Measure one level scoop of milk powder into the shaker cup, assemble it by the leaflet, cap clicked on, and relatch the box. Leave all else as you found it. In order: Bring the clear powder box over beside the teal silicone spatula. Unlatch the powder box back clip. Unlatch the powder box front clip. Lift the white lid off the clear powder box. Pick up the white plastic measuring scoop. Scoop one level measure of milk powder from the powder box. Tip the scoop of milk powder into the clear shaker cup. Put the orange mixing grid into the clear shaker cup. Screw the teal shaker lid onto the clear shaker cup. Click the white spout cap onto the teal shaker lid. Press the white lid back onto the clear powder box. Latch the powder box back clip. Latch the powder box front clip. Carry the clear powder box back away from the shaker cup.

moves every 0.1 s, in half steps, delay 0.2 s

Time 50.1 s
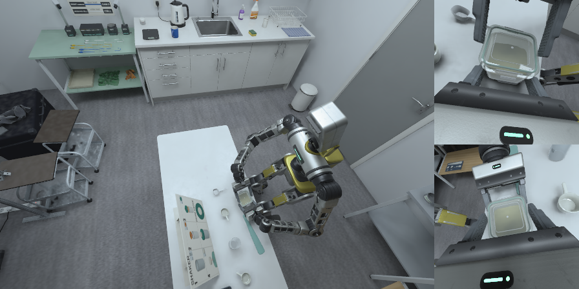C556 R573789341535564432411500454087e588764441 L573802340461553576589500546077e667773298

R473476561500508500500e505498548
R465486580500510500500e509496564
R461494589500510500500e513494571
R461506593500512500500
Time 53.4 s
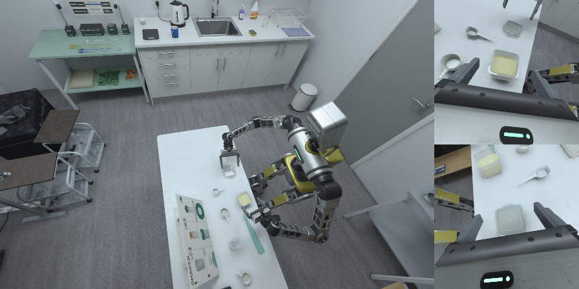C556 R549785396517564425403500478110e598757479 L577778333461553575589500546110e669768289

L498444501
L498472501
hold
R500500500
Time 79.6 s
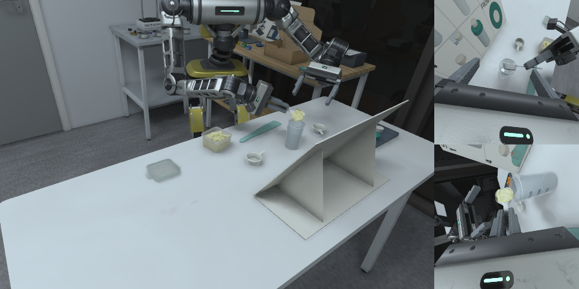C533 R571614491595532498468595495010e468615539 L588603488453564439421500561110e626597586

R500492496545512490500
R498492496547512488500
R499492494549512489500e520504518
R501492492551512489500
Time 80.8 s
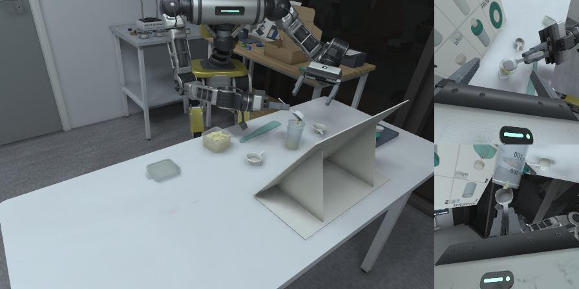C533 R570611486600508499498541591010e476617546 L588603488453564439421500561110e626597586

R500500498512502497500
hold
R498500500500500500500
hold
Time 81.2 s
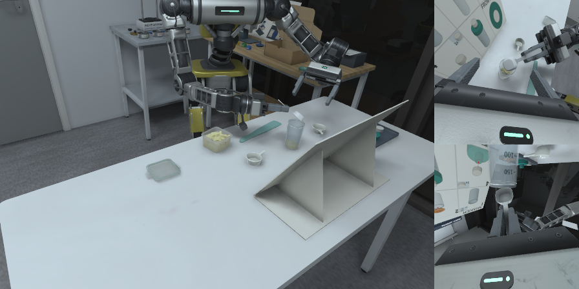C533 R570611485600505498501526597010e476617546 L588603488453564439421500561110e626597586

hold
hold
R502498502490498503500
R502496504477498506500
R503492508461496508500
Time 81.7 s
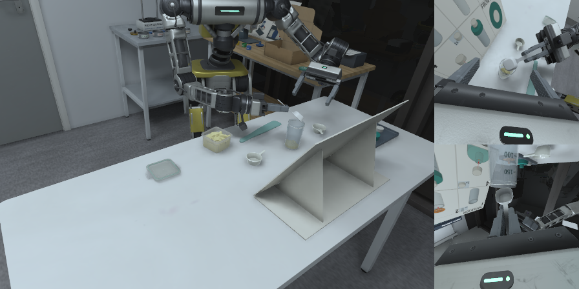C533 R570611485600505498501526597010e476617546 L588603488453564439421500561110e626597586

R505490513447494511500
R505488513436492514500
R503488514432490516500
R503490514430488513500
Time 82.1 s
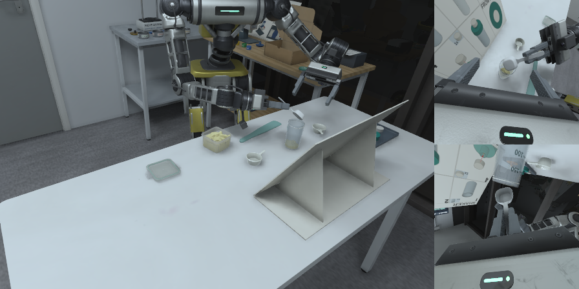C533 R571610487599511499496551586010e474617545 L588603488453564439421500561110e625597586

R499492510430488513500
R490496499432486518500
R475500486436488522500e473488469
R449504463439490524500e459486466
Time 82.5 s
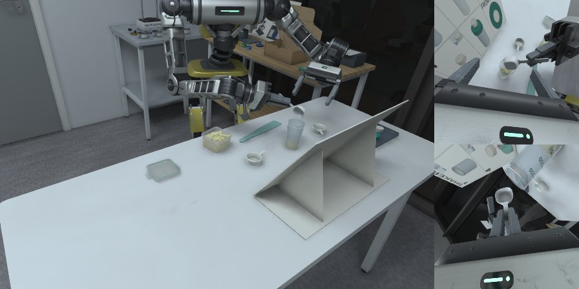C533 R571607489598521498483585549010e470616541 L588603488453564439421500561110e625597586

R425510445441492529500
R410518429443494533500
R407526425443498533500
R407534425443498533500
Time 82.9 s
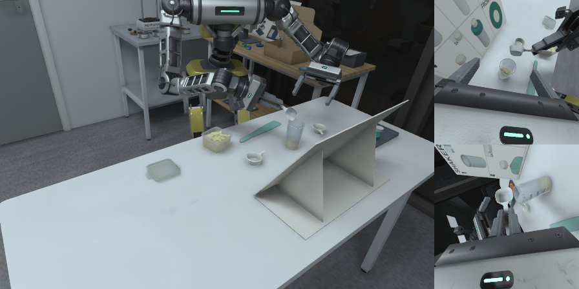C533 R563608484594534494466594509010e461613533 L588603488453564439421500561110e626597586

R407542425443498533500
R407546423441498531500
R409548425441498531500
R411552427441498532500
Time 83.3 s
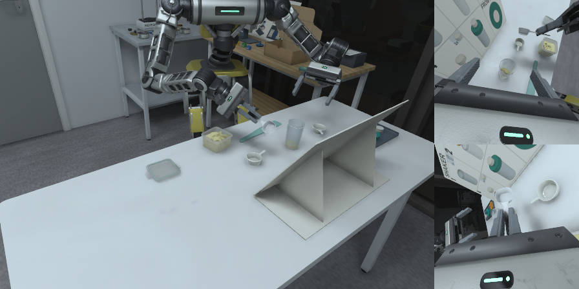C533 R543614468583551477445578470010e446608528 L588603488453564439421500561110e626597586

R415558428441498532500
R418562432443498531500
R424564436445498527500
R436562450456498522500
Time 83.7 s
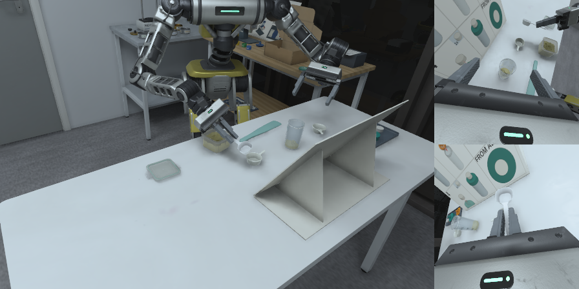C533 R524625452571554455431542441010e436605530 L588603488453564439421500561110e626597586

R455558466468500517500
R476546480483500510500
R493536493
R500522498
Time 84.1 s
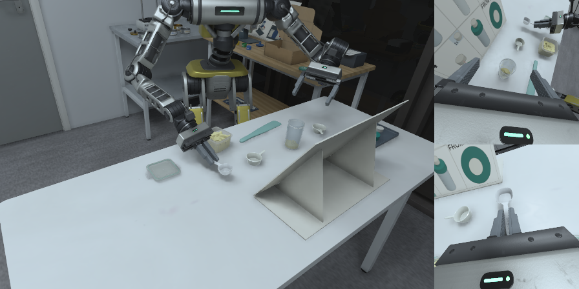C533 R508640439562546437427503431010e432605532 L588603488453564439421500561110e626597586

R502512500
R500506500500500500500
R500502502
hold
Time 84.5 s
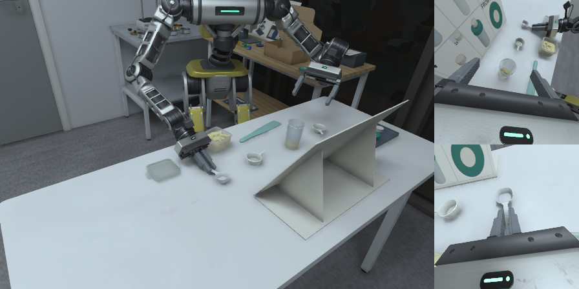C533 R507645438561546436428500431010e433605531 L588603488453564439421500561110e626597586

R500500500
R500500500500500500522
hold
hold
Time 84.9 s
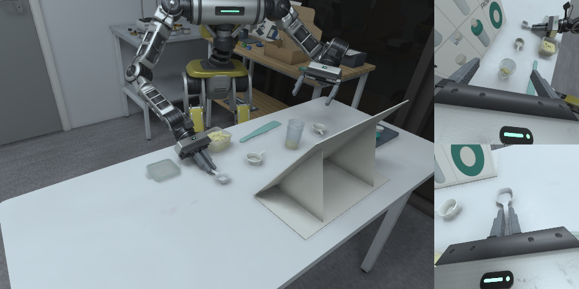C533 R507645438561546435428500431010e433605531 L588603488453564439421500561110e626597586

hold
R500498500 L504500500500498500500
R498490502 L520502502500496500500
R497478506 L542506502500494500500
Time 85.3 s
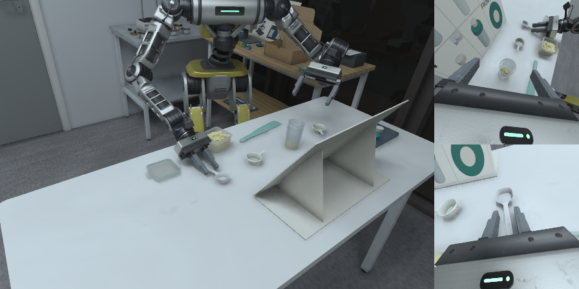C533 R507645438561546435427500431032e433605531 L588603488453564439421500561110e626597586

R505458515498494498500 L576512501500490500500e507494527
R518444524498488498500 L604520502498484502500e507494533
R544446540496478496500 L620532503498482502500e507494535
R571456553495468493540 L624544506500482500460e505496527
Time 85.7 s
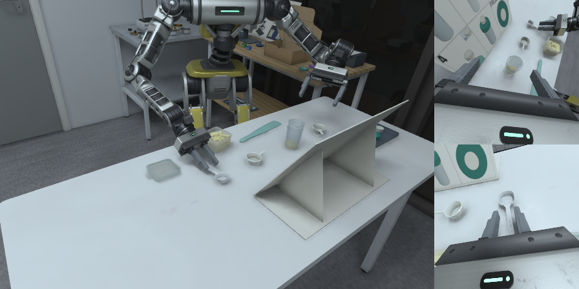C533 R507640440563545436429500430032e430604532 L597604488456564437418500557110e627596590

R590474563495462491540 L622552504500482500460e500500518
R604488572495460491540 L618560503498480500460e495504510
R609494575495460491527 L610566503498480500462e492508501
R609496577497458492500 L598568503500482500500e493510491
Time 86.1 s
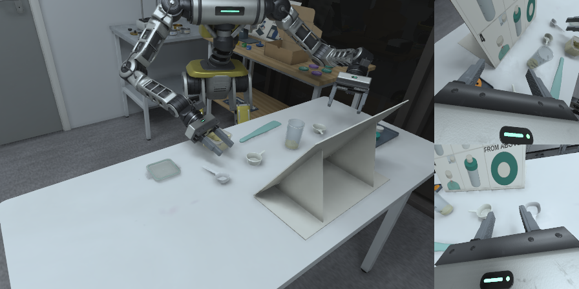C533 R521631450577540450445500417068e428601529 L623613489464563431411500546074e628595595

R607498577497458490500 L572554503500488500500
R605496576497458490500 L546536500500492498500
R601496574497460490500 L522516500
R590496567499464490500 L506506501500498500500
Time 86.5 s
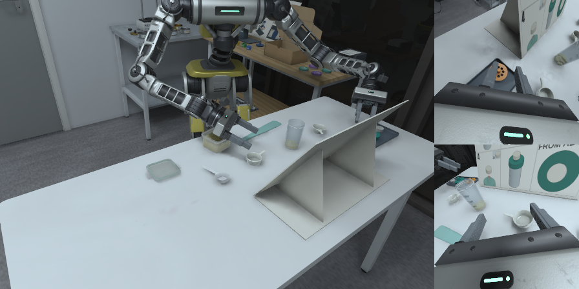C533 R544630467591533474472500404095e439604527 L644626490472563427406499535036e626597594

R567498551499472492500
R543498534498480496500
R521500516
hold
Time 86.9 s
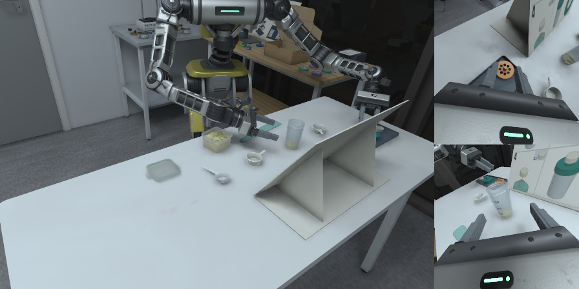C533 R563630481596526498498500400095e454607526 L647628490474563427406500533036e626597594

hold
hold
hold
R508502499 L499510494
R520506500 L495522489
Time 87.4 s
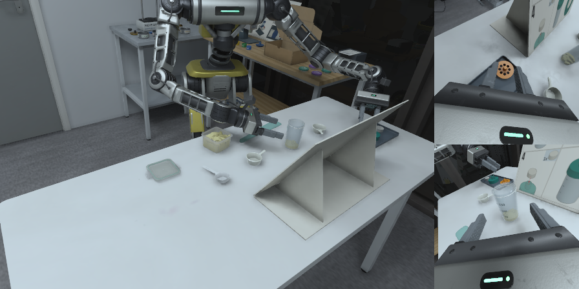C533 R566630483597526502502500400095e456607526 L647628490474563427406500533036e626597594

R538512500 L492538483
R552516501 L490550479
R558518502 L490550477
R556518499500500500500 L492542481
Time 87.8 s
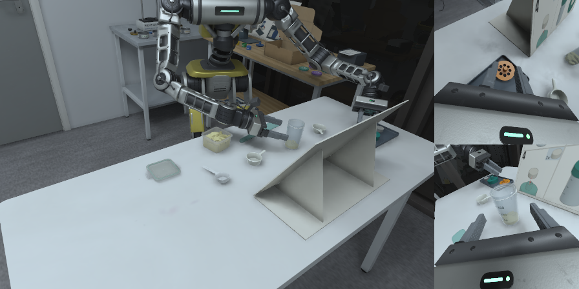C533 R571632483597526502502500400095e461607526 L646634487474563427406499533036e625598591

R546516500 L495528487
R536512501 L499516494
R522508500
R512504499
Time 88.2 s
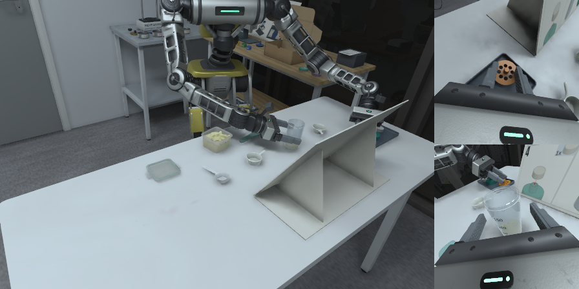C533 R582635483597526503503500400095e474606526 L644642484474563427406500533036e622601586

hold
hold
R500500500500500500460 L500500500500500500464
R500500500500500500460
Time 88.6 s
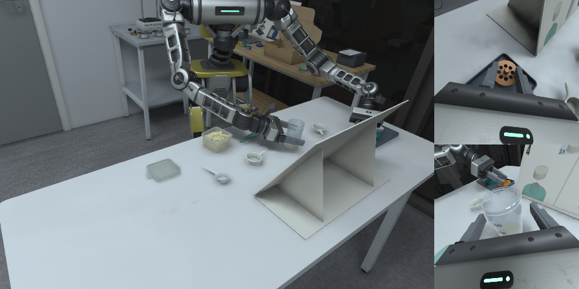C533 R585636483597526502503500400095e477605526 L644642484474563427406500533036e622601586

R500500500500500500460
R500500500500500500486
hold
hold
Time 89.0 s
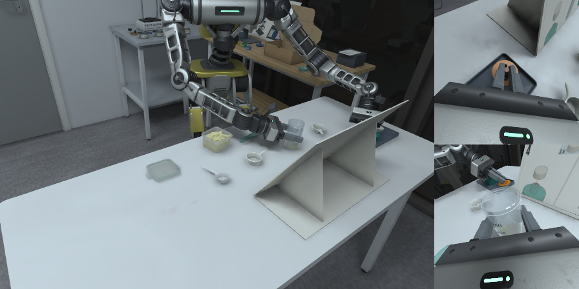C533 R585636483597526502503500400055e477605526 L644642484474563427406500533010e622601586

R500500500500500500493
R500500500500500500504
hold
hold
hold
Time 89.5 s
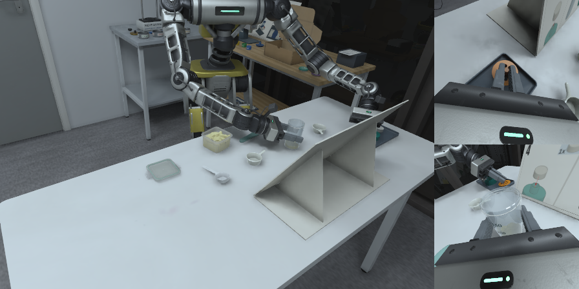C533 R585636483597526502503500400055e477605526 L644642484474563426406500533010e622601586

hold
L500490500
L496476502
L484448502500506500500
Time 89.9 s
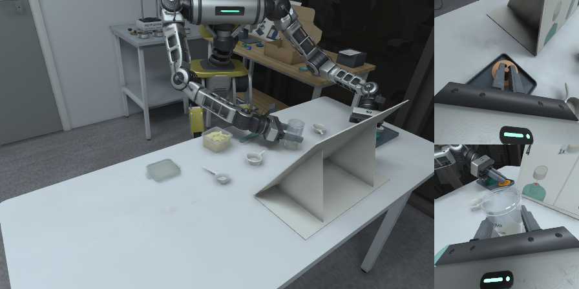C533 R585636483597526502503500400055e477605526 L644642484474563426406500533010e622601586

L468426503500512500500e515486515
L449406505500518500500e517482514
L431400507500524500500
L415410508500528500500
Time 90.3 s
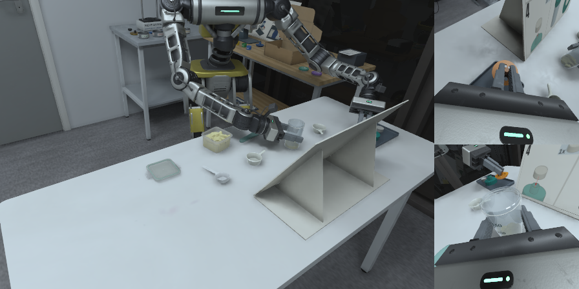C533 R585636483597526502503500400055e477605526 L639630484470563428408500539010e624599588

L399432510500530502500
L382460513500530502500
L372482514500528500500e488516497
L370496514500528502500e481522490
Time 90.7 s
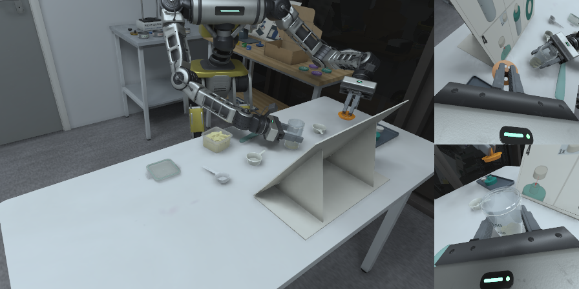C533 R585636483597526502503500400055e477605526 L620612486456563436417500556010e627595590

L380500513500526502500e481520486
L409498509500520500500
L439500506500514500500
L470500503
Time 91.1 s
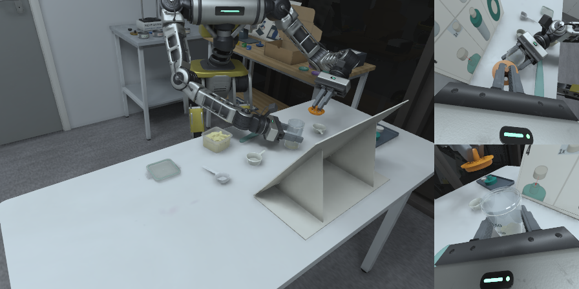C533 R585636483597526502503500400055e477605526 L593611489445563445430500571010e624598589

hold
hold
hold
L495502493
L485504487
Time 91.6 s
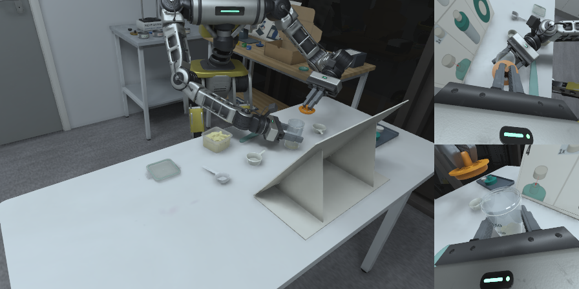C533 R585636483597526502503500400055e477605526 L587611490442563448433500574010e623599587

L472508475
L465512469
L465516469
L472520475
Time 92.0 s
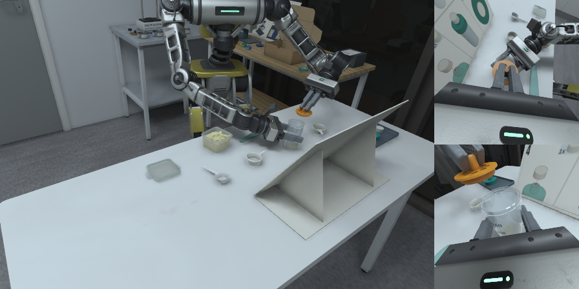C533 R585636483597526502503500400055e477605526 L583613486442563448433500574010e622600584

L481522484
L491522491
L498520498
L500516500
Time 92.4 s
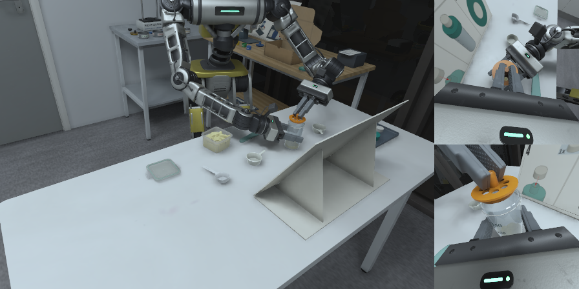C533 R585636483597526502503500400055e477605526 L578617481442563448433500574010e618603579

L500510500
L500508500
hold
hold
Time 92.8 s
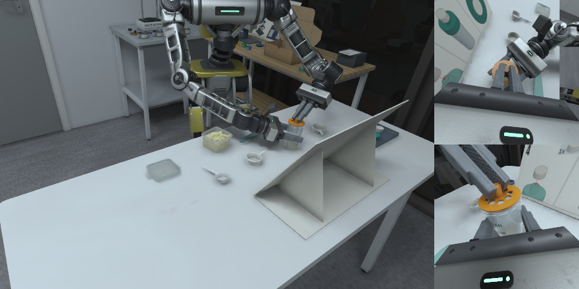C533 R585636483597526502503500400055e477605526 L578620481442563448433500574010e617604579

L500502500500500500526
hold
hold
hold
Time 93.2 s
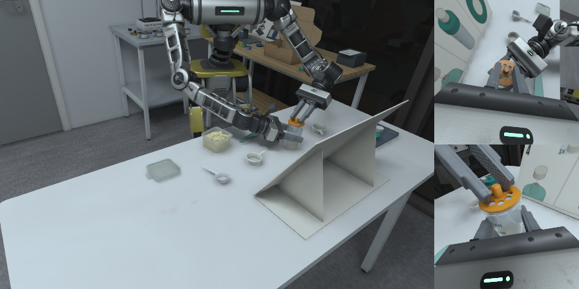C533 R585636483597526502503500400055e477605526 L578620481442562447433500574036e617604580

L502496500
L504484502
L510470505502496500500
L521458510504490498500e514488503
L539460512507480495500e517486510
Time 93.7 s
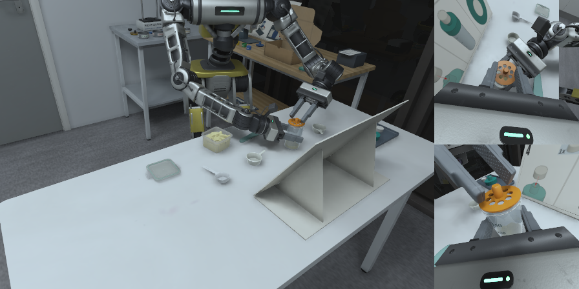C533 R585636483597526502503500400055e477605526 L578618482442563447433500574036e617603580

L557472513513466493500
L571486515517454490500
L577492515519448488500
L581496516521446490500
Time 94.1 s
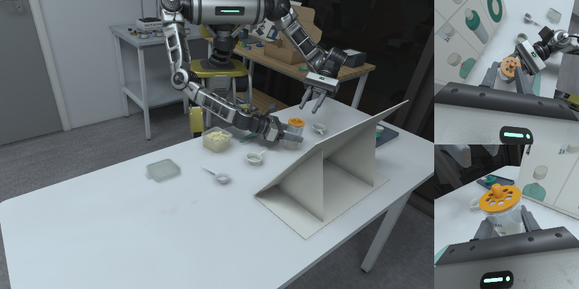C533 R585636483597526502503500400055e477605526 L586611484453567443422498563036e621600582

L583500516521446492500
L581504518523446492500e508490499
L578512522523446494500
L576516521524444498514
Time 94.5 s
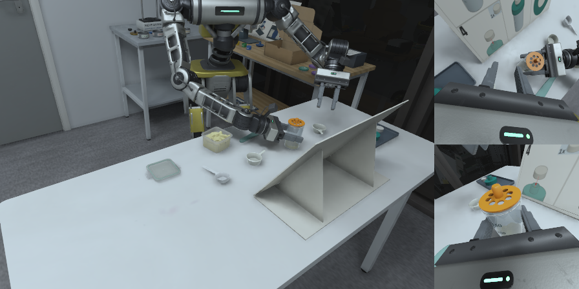C533 R585636483597526502503500400055e477605526 L603610487481579441404498528036e626596585

L576518521524444500500
L574518523524446502500
L572518525522446504500
L572518523521446508500
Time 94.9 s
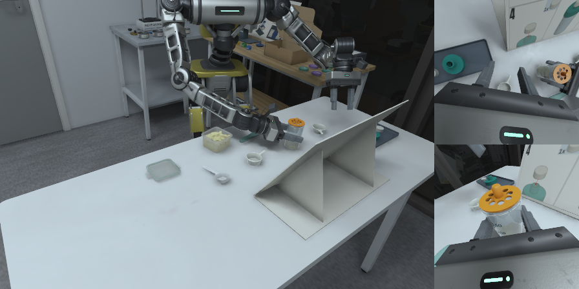C533 R585636483597526502503500400055e477605526 L620613492505588453401499486050e627594583

L570520523521446510500e512480483
L566524522519446512500e517470486
L564528522517444516500e515472487
L562532522516444518500
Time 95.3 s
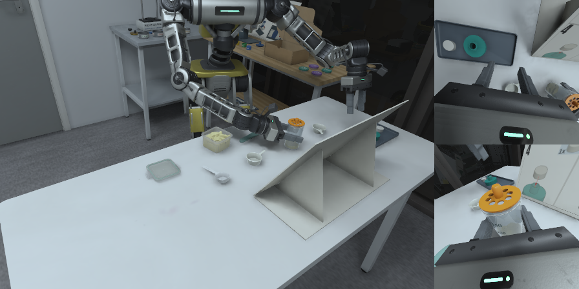C533 R585636483597526502503500400055e477605526 L638618498515596475417499444050e628591579

L562534522514446517500
L558534520512448517500
L555532517512450517500
L545526516511458515500
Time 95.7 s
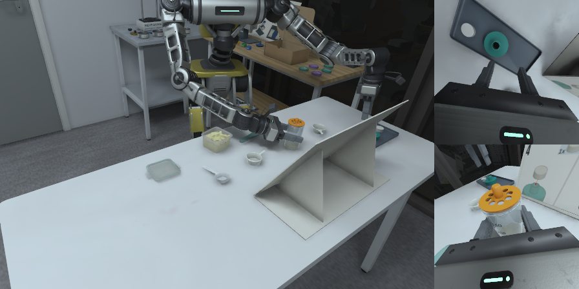C533 R585636483597526502503500400055e477605526 L650624502510599490443498418050e630587576

L531518511507470509500
L518512506504484504500
L508504503502494502500
hold
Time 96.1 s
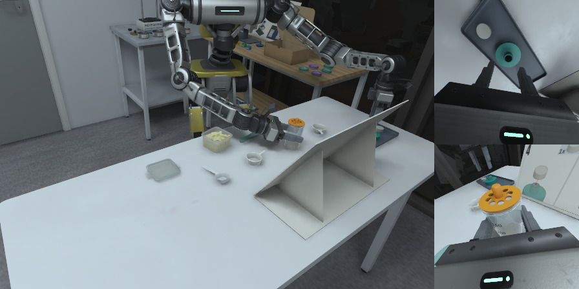C533 R585636483597526502503500400055e477605526 L660630505500600500473500404050e629585570

hold
L500500500
L500504498
L500512496
L500522496
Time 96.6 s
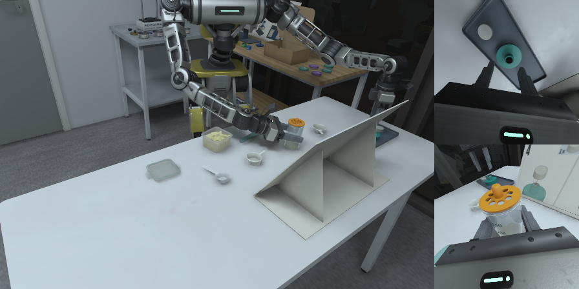C533 R585636483597526502503500400055e477605526 L660630505499600500474500403050e629585570

L503534494
L505540494
L505538494
L504530498
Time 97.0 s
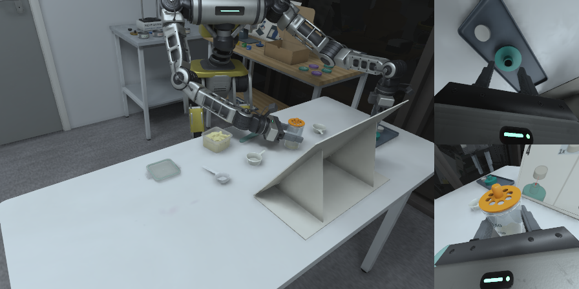C533 R585636483597526502503500400055e477605526 L660634505500600500474500403050e628586568

L504518500
L502508500
hold
hold
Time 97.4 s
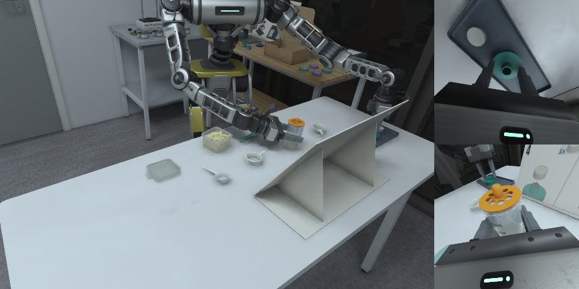C533 R585636483597526502503500400055e477605526 L661641504500600500474500403050e627586567

L500500500500500500460
L500500500500500500460
L500500500500500500464
hold
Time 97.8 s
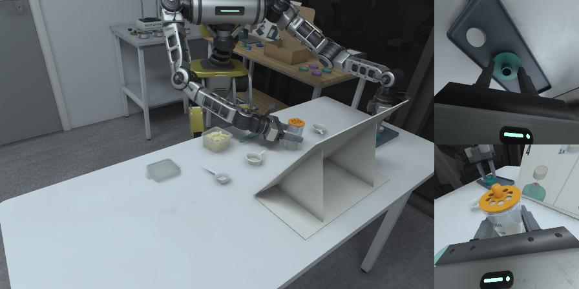C533 R585636483597526502503500400055e477605526 L661641504500600500474500404036e627586567

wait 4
L500492500
L496480498500498500500
L483462492500494500500
L465448485500490500500
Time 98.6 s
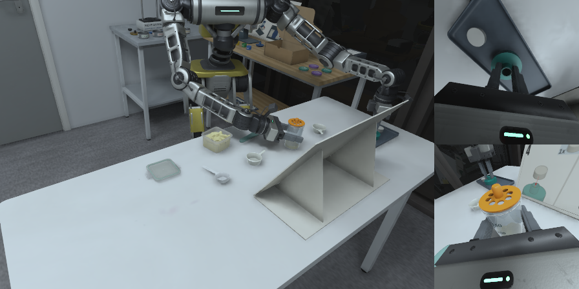C533 R585636483597526502503500400055e477605526 L661640504500600500474500403023e627586567

L442440472500484500500
L421436462500480500500e501488486
L408438457500476500500e506476480
L402444456500474500500e503472472
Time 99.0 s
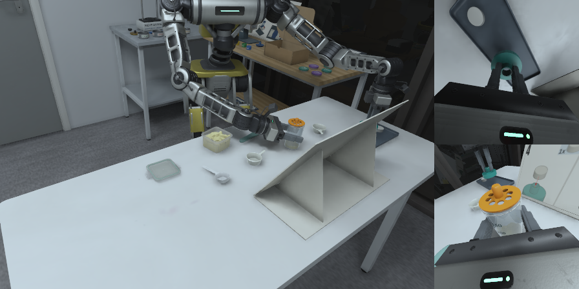C533 R585636483597526502503500400055e477605526 L654631500500600500481500402023e627586567

L398452454500474502500e494474461
L394456452502474502500e490466455
L392462450500474502500e489458449
L392466450500474500500e481460446
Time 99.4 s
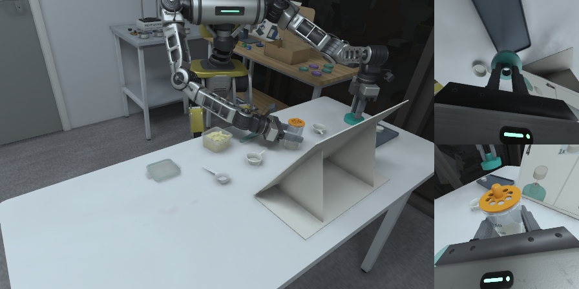C533 R585636483597526502503500400055e477605526 L631617490500600500502500400023e627581561

L392474450500474502500e469468441
L392480450500474502500e454484439
L394490452500474500500e443494442
L402496456500478500500e441496446
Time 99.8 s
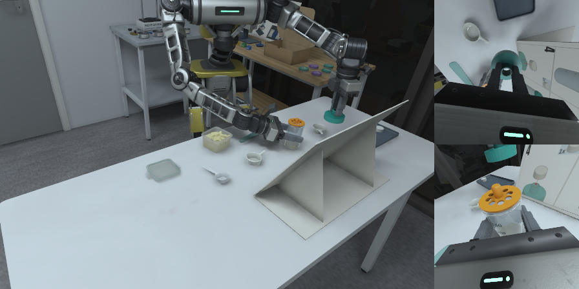C533 R585636483597526502503500400055e477605526 L607611479500600500521500402023e623573549

L427498467500484500500e451500461
L454500478498488500500
L479500490
L494500497
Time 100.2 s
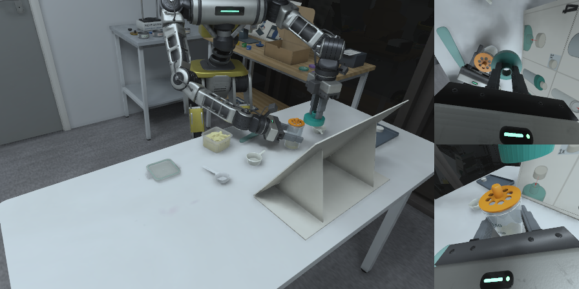C533 R585636483597526502503500400055e477605526 L590610471500600501534500406023e611572538

hold
hold
L495502508
L490504517e511500507
L481506530e521500516
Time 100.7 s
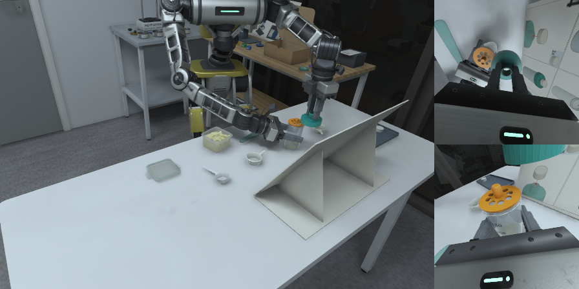C533 R585636483597526502503500400055e477605526 L587610470500600500537500407023e609572537

L474510542e522510520
L472516545
L476518542
L483522529
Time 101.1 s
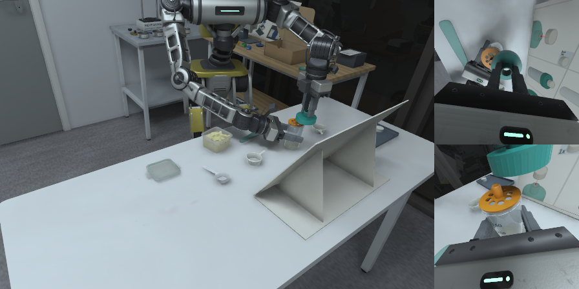C533 R585636483597526503503500400055e477605526 L583611476501600499537499407023e613573540

L491524515
L495522506
L500518502
L500514500
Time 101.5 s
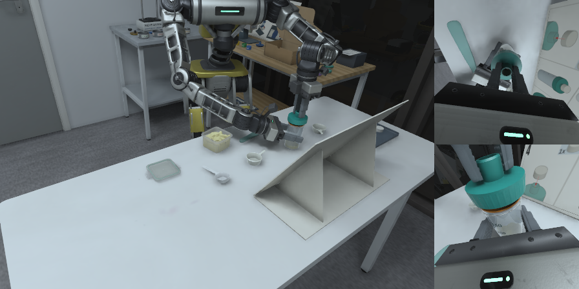C533 R585636483597526502503500400055e477605526 L580615482500600499537499407023e615577543

L500508500
hold
L500502500
hold
